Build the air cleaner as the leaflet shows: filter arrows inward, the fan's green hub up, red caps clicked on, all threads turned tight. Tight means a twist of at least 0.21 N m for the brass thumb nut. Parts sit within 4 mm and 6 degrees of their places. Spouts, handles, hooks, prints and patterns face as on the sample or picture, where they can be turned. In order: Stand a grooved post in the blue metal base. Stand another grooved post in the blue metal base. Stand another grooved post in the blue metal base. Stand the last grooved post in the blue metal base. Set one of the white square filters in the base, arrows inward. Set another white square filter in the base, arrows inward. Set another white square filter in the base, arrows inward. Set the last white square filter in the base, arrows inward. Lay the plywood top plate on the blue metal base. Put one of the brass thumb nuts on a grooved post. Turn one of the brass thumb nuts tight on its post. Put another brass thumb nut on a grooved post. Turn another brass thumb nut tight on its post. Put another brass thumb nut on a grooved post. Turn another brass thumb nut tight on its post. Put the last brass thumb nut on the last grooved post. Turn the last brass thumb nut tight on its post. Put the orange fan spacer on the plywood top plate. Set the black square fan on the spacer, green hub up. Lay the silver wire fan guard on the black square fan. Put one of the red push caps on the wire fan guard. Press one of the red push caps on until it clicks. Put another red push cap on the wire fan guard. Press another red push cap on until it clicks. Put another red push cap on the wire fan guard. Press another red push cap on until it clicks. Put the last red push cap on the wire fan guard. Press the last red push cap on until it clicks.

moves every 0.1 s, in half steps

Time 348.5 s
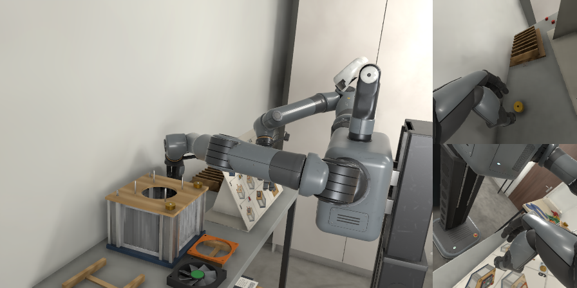C517 R557643594501600500497500400044t517516623i526577624m506577624r487540566e634570645 L474655610501600499512499401045t517484624i526423625m506423624r487460567e511586507

L506560517501508502500
L501540506
L498520501
L500506500500500500500e503500505
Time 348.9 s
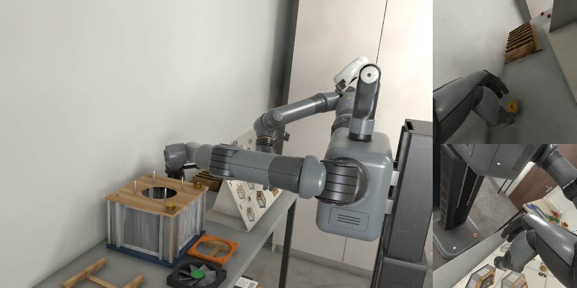C517 R557643594501600500497500400044t517516623i526577624m506577624r487540566e634570645 L474665612501600500508499400045t517484624i526423625m506423624r487460567e513594511

Le502494504
hold
L502502499
L502516499
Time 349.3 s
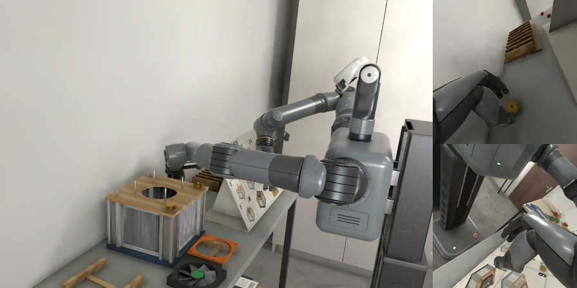C517 R557643594501600500497500400044t517516623i526577624m506577624r487540566e634570645 L474665612501600499508499400045t517484624i526423625m506423624r487460567e513593512

L499530498
L500534500
L500528500
L500516500
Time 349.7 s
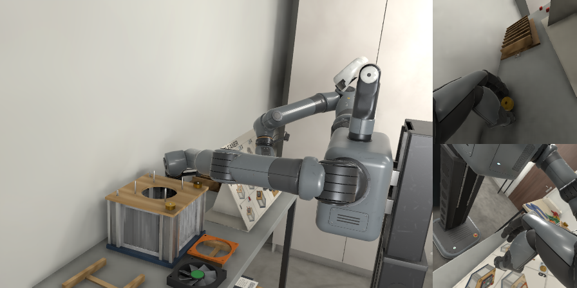C517 R557643594501600500497500400044t517516623i526577624m506577624r487540566e634570645 L474672612501600499508499400045t517484624i526423625m506423624r487460567e514598513

L500504500
hold
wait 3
L499500498
hold
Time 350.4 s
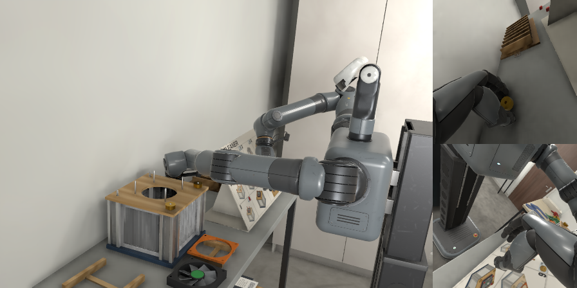C517 R557643594501600500497500400044t517516623i526577624m506577624r487540566e634570645 L474672612501600499508499400045t517484624i526423625m506423624r487460567e514598513

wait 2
Lt500495500i500505500m500504500
hold
Lt500495500i500505500m500504500
Lt500496500i500505500m500504500
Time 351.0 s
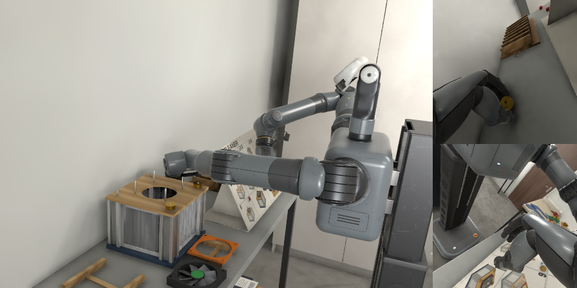C517 R557643594501600500497500400044t517516623i526577624m506577624r487540566e634570645 L474672612501600499508499400036t517479624i526427625m506427624r487460567e514598513

Lt500496500i500505500m500504500
Lt500496500i500505500m500504500
Lt500496500i500505500m500504500
Lt500495500i500505500m500504500
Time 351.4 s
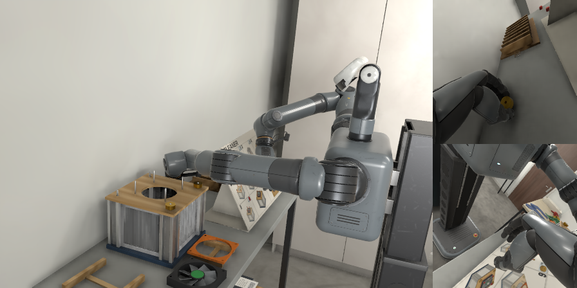C517 R557643594501600500497500400044t517516623i526577624m506577624r487540566e634570645 L474672612501600499508499400027t517475624i525433625m506431624r487460567e514598513

Lt500495500i500502500m500504500
Lt500500499i500499500m500504501
Lm500504500
Lt500495499i500503499m500501500
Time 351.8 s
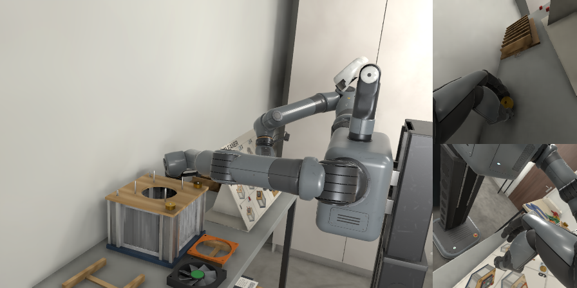C517 R557643594501600500497500400044t517516623i526577624m506577624r487540566e634570645 L474672612501600499508499400025t517475624i525433625m506435625r487460567e514598513

Lt501487497i499507498m500503498r500500498
Lt501485497i499507498r500500497
Lt501485497i499508499m500505498
Li499509498m500505498r500500497
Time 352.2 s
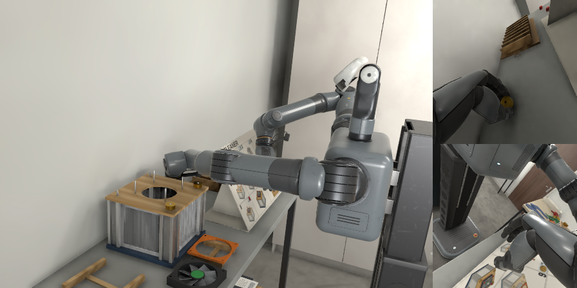C517 R557643594501600500497500400044t517516623i526577624m506577624r487540566e634570645 L474672612501600499508499400021t516472623i525433625m506435624r487460564e514598513

Lm500506498r500500497
Lt502485496
Lr500500497
L499488498t503484495i499509497
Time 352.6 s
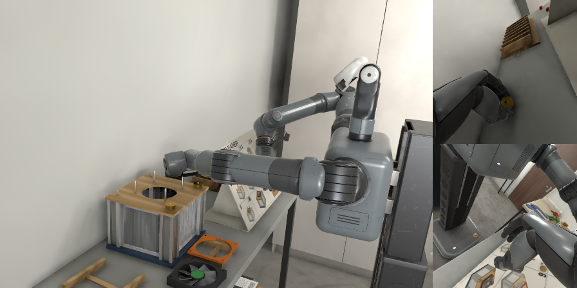C517 R557643594501600500497500400044t517516623i526577624m506577624r487540566e634570645 L474672612501600499508499400021t516472624i525434625m506436624r487460561e514598513

L498468496i499510497m500506497r500500497
L495444489500494500500t503484495r500499497e485452478
L491424480500484500500t502484495m500507497e483430464
L486408471500478500500t502481495i499512497e484418457
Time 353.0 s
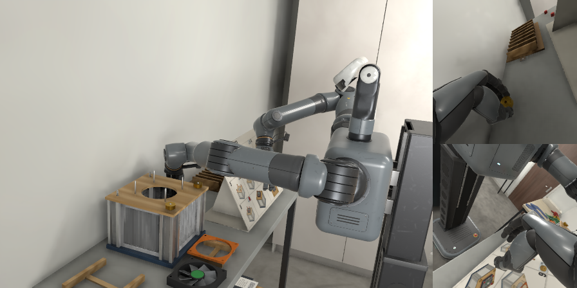C517 R557643594501600500497500400044t517516623i526577624m506577624r487540566e634570645 L473661610501600500514499401021t517472623i525434625m506436624r487459558e511589508

L485400467500476500500t502481494m500507497r500499499e488420457
L485398467500476500500e496422460
L485400467500476500500r500499499e503424465
L485400467500476500500e509428467
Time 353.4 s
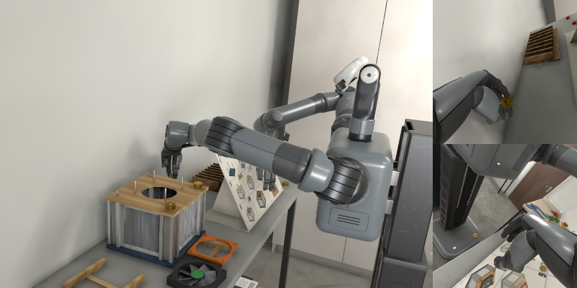C517 R557643594501600500497500400044t517516623i526577624m506577624r487540566e634570645 L469640603500600500532500405020t516471623i525434625m506436624r487458557e510571499

L485398467499476498500e512436470
L485398467499476498500e516442473
L485398467500476500500e517446474
L485400467500476500500e518450478
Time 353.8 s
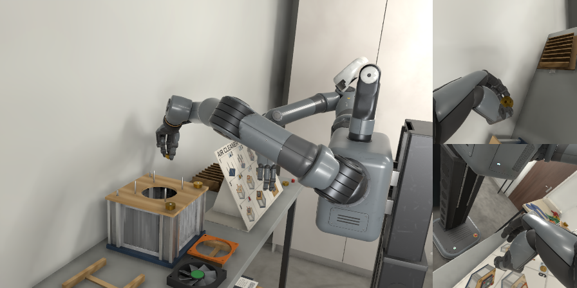C517 R557643594501600500497500400044t517516623i526577624m506577624r487540566e634570645 L466618596501600500549500413020t516471623i525434625m506436624r486458556e513558492

L484400466500476500500e520452482
L482408462497472499500
L479420457497468499500
L476440454500464500500
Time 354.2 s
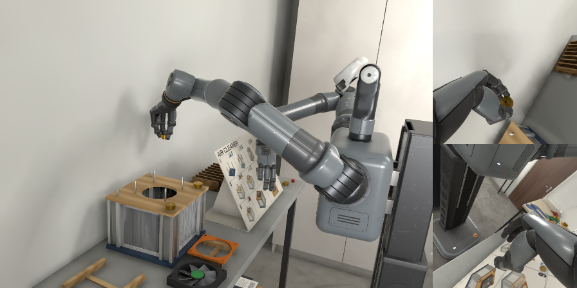C517 R557643594501600500497500400044t517516623i526577624m506577624r487540566e634570645 L462600589501600500564499423020t516471623i525434625m506436624r486458556e518549488

L474462450500464500500
L474482450500464500500
L475492452500462500500e515478484
L475498452498462501500e516478488
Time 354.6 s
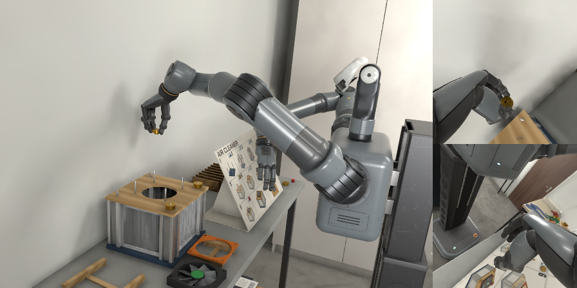C517 R557643594501600500497500400044t517516623i526577624m506577624r487540566e634570645 L456592577501600501585499447020t516471623i525434625m506436624r486458556e521544483

L477500451498464501500e513484490
L477500451500464500500e510488489
L477500451500464500500e509490491
L477500451500464500500e506490495
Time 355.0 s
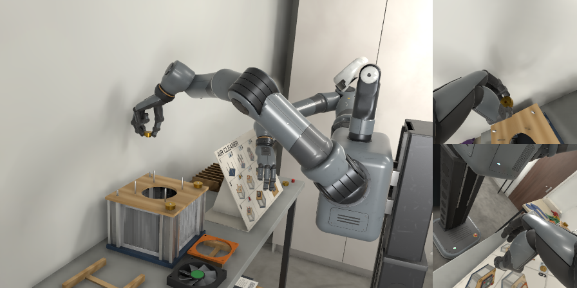C517 R557643594501600500497500400044t517516623i526577624m506577624r487540566e634570645 L451592566501600501596500472020t516471623i525434625m506436624r486458556e523540481

L477506451498464501500
L475512452498464501500
L475520452500464500500
L474530450500462500500
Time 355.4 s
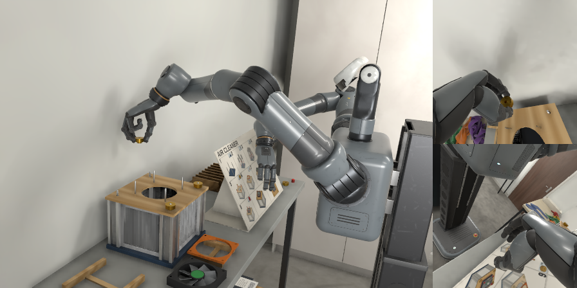C517 R557643594501600500497500400044t517516623i526577624m506577624r487540566e634570645 L446595555500600501600500499020t516471623i525434625m506436624r486458556e523540480

L476538449500462500500e498504505
L477546451499464498500e495506509
L478550453498464501500
L475554452498464501500
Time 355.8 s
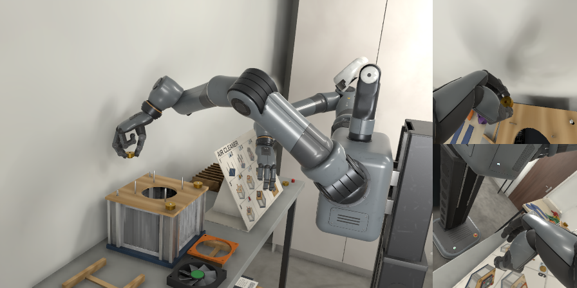C517 R557643594501600500497500400044t517516623i526577624m506577624r487540566e634570645 L441603546501600500597499524020t516471623i525434625m506436624r486458556e522541481

L475556452500464500500e474532497
L475554452500464500500
L479550455500466500500
L484542466500474500500t503482495i499513496e479530499
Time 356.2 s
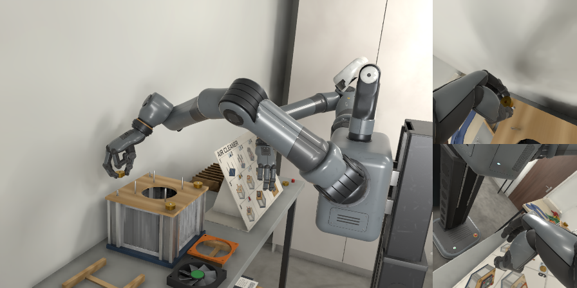C517 R557643594501600500497500400044t517516623i526577624m506577624r487540566e634570645 L435616534500600500585499552020t516471623i525434625m506436624r486458556e517547481

L490534478500484500500e480530492
L495524489500492500500
hold
hold
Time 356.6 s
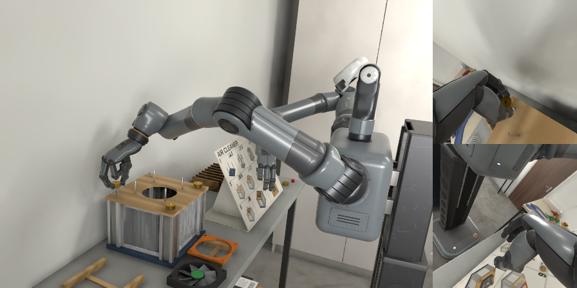C517 R557643594501600500497500400044t517516623i526577624m506577624r487540566e634570645 L433622531501600500581499559020t517472623i525434625m506436624r486458556e515552480

L503498501
hold
L502504499
L504512498
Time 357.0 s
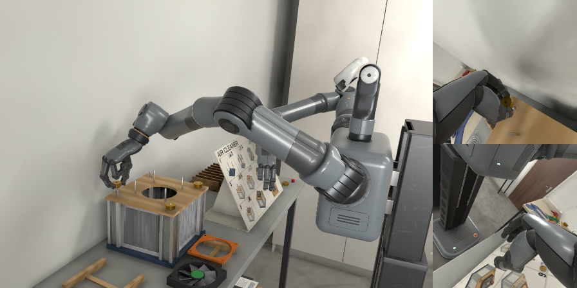C517 R557643594501600500497500400044t517516623i526577624m506577624r487540566e634570645 L434622531500600500581500559020t517472623i525434625m506436624r486458556e515552480

L504516498
L502514499
L500510500
hold
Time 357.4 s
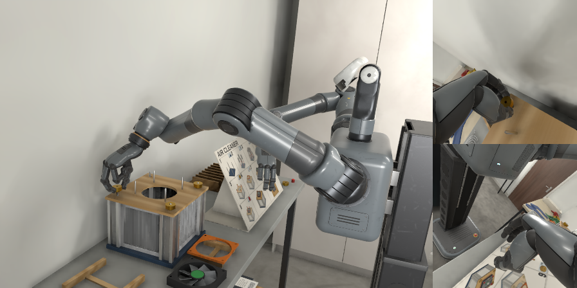C517 R557643594501600500497500400044t517516623i526577624m506577624r487540566e634570645 L434625531500600500581500559020t517472623i525434625m506436624r486458556e514553480

hold
hold
L500508500
L500516500
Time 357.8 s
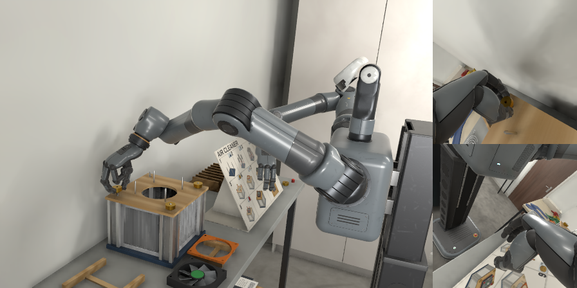C517 R557643594501600500497500400044t517516623i526577624m506577624r487540566e634570645 L434626531500600500581500559020t517472624i525434625m506436623r486458556e514553480

hold
L500504500
hold
hold
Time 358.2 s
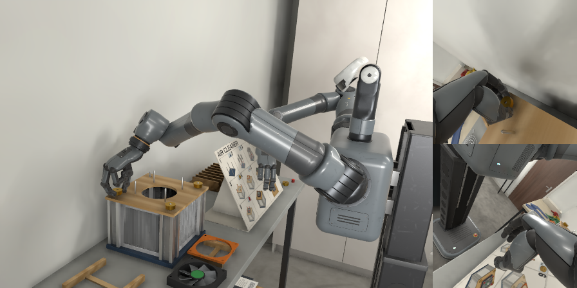C517 R557643594501600500497500400044t517516623i526577624m506577624r487540566e634570645 L434628531500600500581500559020t517472624i525434625m506436623r486458556e514553480

L496500502500544500500t503483496i499511497m500505499
L496500502500588500500t503484496i499510497m500504499e510488422
L498500501500604500500t503485496
L498500501500604500500t503486496i499509497m500503499
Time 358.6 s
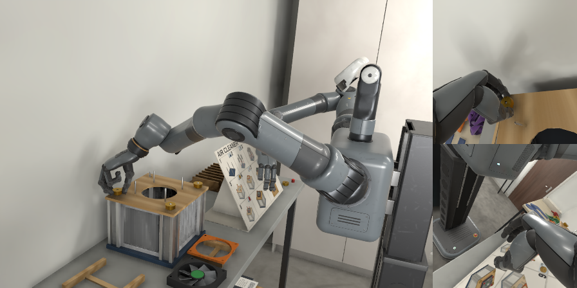C517 R557643594501600500498500400044t517516623i526577624m506577624r487540566e634570645 L434628531501600499600499502021t517473624i525435625m506436624r486458556e515552467

L499500503501598502500e507516430
L499500503501590502500m500502499
L501500502502584499500t502487497i499508498
L499500503502580499500e486554465
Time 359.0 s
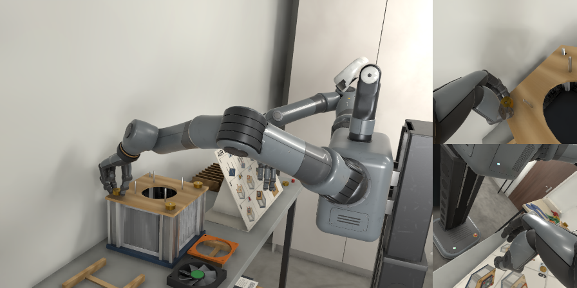C517 R557643594501600500498500400044t517516623i526577624m506577624r487540566e634570645 L434628531501600500580499440021t517473624i525435624m506436624r486458556e515557455

L499500503501580502500e477574471
L501500502501582502500e472586487
L501500502500586500500e468592511
L500500500500588500500
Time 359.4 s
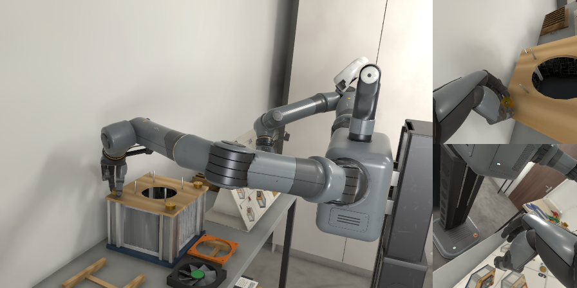C517 R557643594501600500497500400044t517516623i526577624m506577624r487540566e634570645 L434628531500600500530500404021t518473624i525435625m506436624r486458556e510575452

L498500501500590500500
L501500502497584499500e472542600
L502502499499550498500t499488497
R498500501 L502502499499518498500
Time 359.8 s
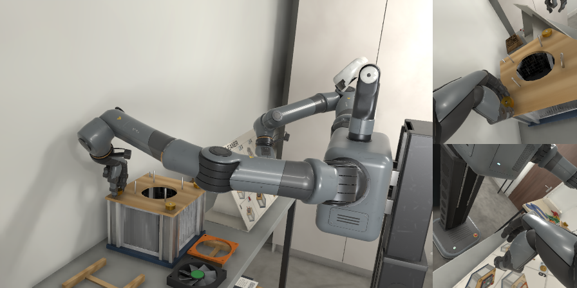C517 R557643594501600500497500400044t517516623i526577624m506577624r487540566e634570645 L434628531500600501484501401021t518473624i525434625m506437624r486458556e505584467

hold
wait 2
R500500500
hold
L502502499
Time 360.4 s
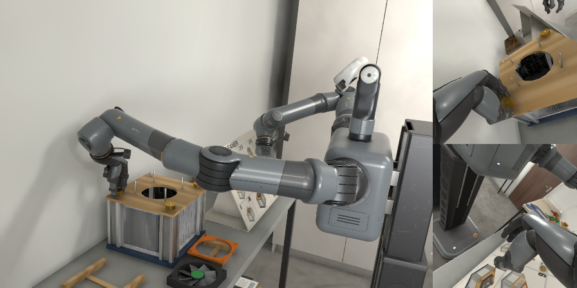C517 R557643594501600500497500400044t517516623i526577624m506577624r487540566e634570645 L434628531500600500482500402021t516473624i525434625m506436624r486458556e504584468

Lm500502500
Lt502488497
hold
L501502502
L503500501500498500500t501494499i500504499m500501500
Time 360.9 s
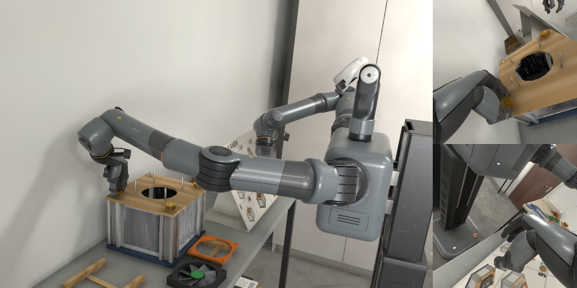C517 R557643594501600500497500400044t517516623i526577624m506577624r487540566e634570645 L434628531500600500482500402021t516473624i525434625m506436624r486458556e504584468

L504498500500496500500t499500500i500499500m500499500
L504496500500472500500t500501500
L503494501500436500500t500502500i500498500m500498500
L503492501500414500500t501501500i500497500m500498500
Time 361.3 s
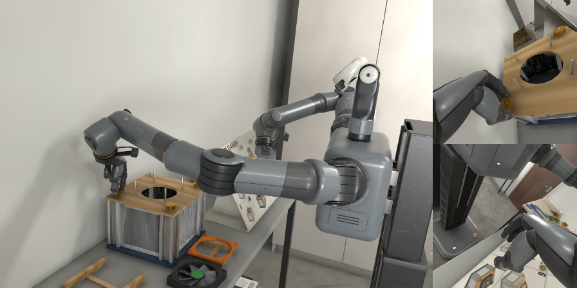C517 R557643594501600500497500400044t517516623i526577624m506577624r487540566e634570645 L434628531501600500498500400025t515475624i525433625m506435624r486458556e506582459

L503494501501410502500t501502500i500496500m500497500
L501496502503412501500t501504500i500496500m500495500r500501504
L500498504503412501500t501503500m500494500r500501505e518462474
L500498504501412502500m500496500r500501505
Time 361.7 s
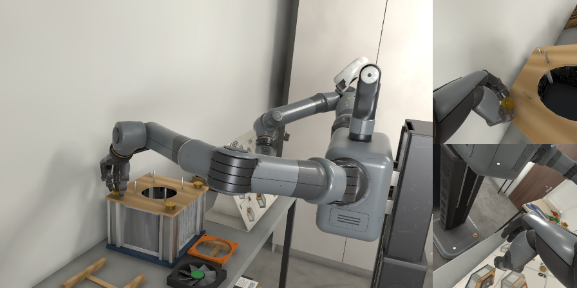C517 R557643594501600500497500400044t517516623i526577624m506577624r487540566e634570645 L435627531501600499567499426033t516478624i526429625m506429625r487458559e511575448

L499498503501410502500i500499500m500499500r500501506
L499500503502406499500r500501505
L499500503502402499500r500501504
L496500502500398500500r500500502e481492562
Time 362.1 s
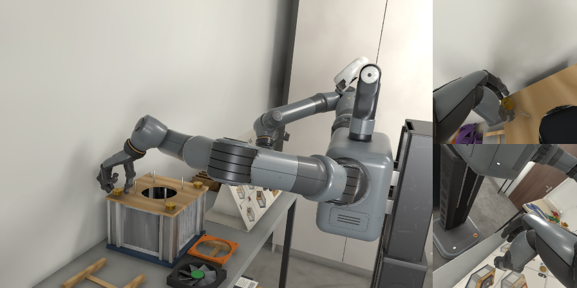C517 R557643594501600500498500400044t517516623i526577624m506577624r487540566e634570645 L435627531501600500597499477035t517479624i526428625m506427625r487460565e510572452

R501500502 L496502502500398500500
L497502504498398501500r500500501e481498591
L498502501498398501500
L498502501499404498500
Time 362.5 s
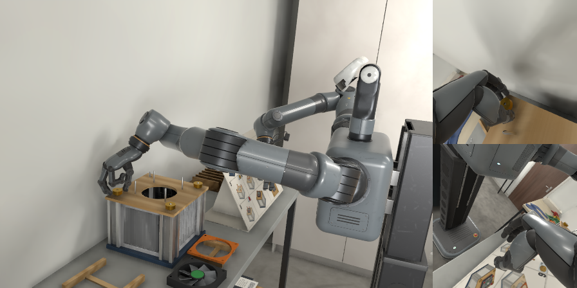C517 R557643594501600500497500400044t517516623i526577624m506577624r487540566e634570645 L434627532500600500581500559035t517479624i526428625m506428625r487460567e506572470

L502504499499438498500
L503502501499476498500
L501500497
hold
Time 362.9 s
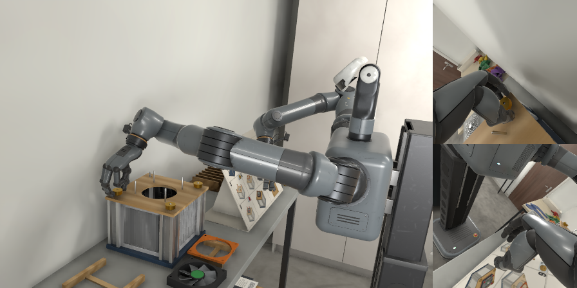C517 R557643594501600500497500400044t517516623i526577624m506577624r487540566e634570645 L434628532500600500562500579035t517479624i526428625m506428625r487460567e505574479

R499500498 L501500497500500500500
hold
R501500502 L501500502t500494500i499506500m500505500
L501500502500502500500
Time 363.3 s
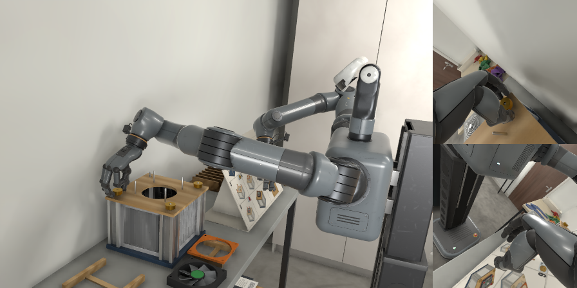C517 R557643594501600500497500400044t517516623i526577624m506577624r487540566e634570645 L434628531500600500561500579033t517478624i526429625m506428625r487460567e506574479

Lt500494500m500505500
L500500500500502500500t500495500i499506500m500505500
L500500500t500500499i499506500m500505500
L500500500500502500500i499506500m500500499
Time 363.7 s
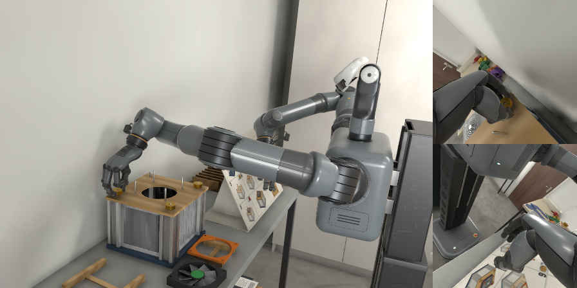C517 R557643594501600500497500400044t517516623i526577624m506577624r487540566e634570645 L434628532500600500563500578023t517473624i525435625m506434625r487460567e506574479

L501500502500520500500t500494499i500502499m500502499e502490481
L503500501500556500500t501488498i500503498m500503498r500500497
L504498500500586500500t501487498i500504498m500505499
L504498498500596500500i500505498m500506498r500500497e515492406
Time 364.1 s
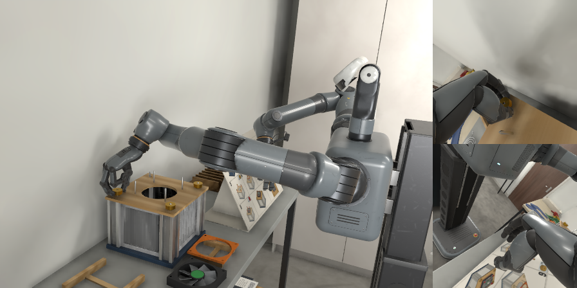C517 R557643595501600500497500400044t517516623i526577624m506577624r487540566e634570645 L434628532500600500587500550021t517471624i525435625m506433625r487460565e506573468

L501500497500600500500t501489497i499507498m500507498r500500497
L501500497500600500500t500489497r500500497
L501498497503600501500r500500497e521504432
R497500499 L500498496503598501500r500500497
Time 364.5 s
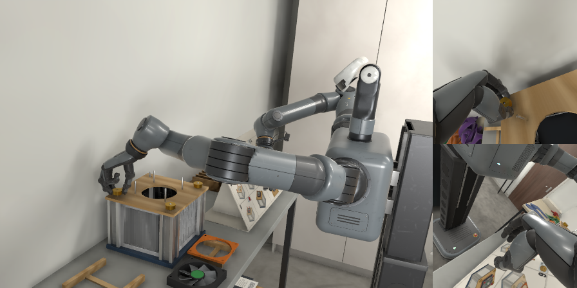C517 R557643594501600500497500400044t517516623i526577624m506577624r487540566e634570644 L435628532501600499597499477020t517472624i525436625m506434625r487460561e511573451

L500498496500594500500
R500500500 L497498495500590500500t500488497r500499497
L497498495503586501500
L498498496503586501500e482544518
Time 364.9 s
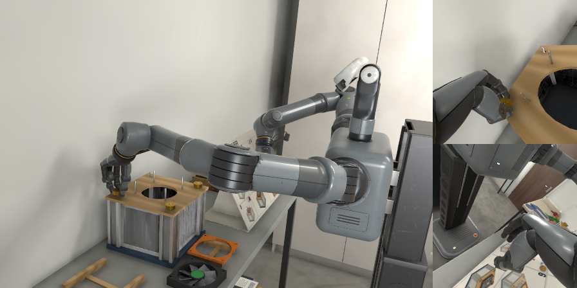C517 R557643594501600500497500400044t517516623i526577624m506577624r487540566e634570645 L435628531500600500561499421020t517472624i525436625m506434625r487459558e511576448

L496498495500588500500r500499499e474558539
L496498495500592500500
L495498498500592500500
L496498500501572497500
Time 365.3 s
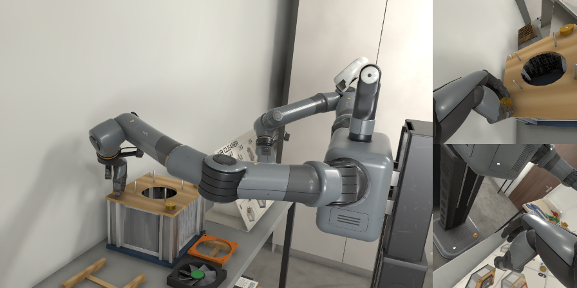C517 R557643594501600500497500400044t517516623i526577624m506577624r487540566e634570645 L435628531499600500506500400021t518472624i525436625m506434625r487458557e506585460

L497498499501536497500
L498498501
hold
hold
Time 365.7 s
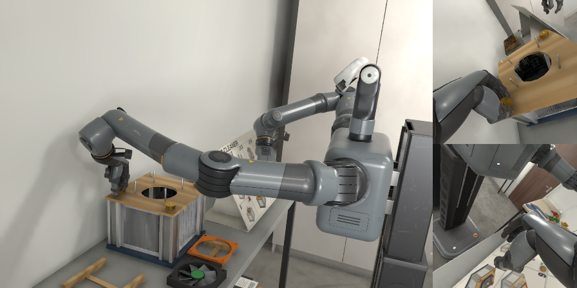C517 R557643594501600500498500400044t517516623i526577624m506577624r487540566e634570645 L435628531500600500482500402020t518472624i525436625m506434625r487458557e504586467

L498498501500496500500t499494498i500503499m500503499
L496496502500488500500t501500500i500501500m500501500
L496494502500456500500t500501500i500499500m500499500
L498494501500422500500t500501500i500498500m500498500e522480412
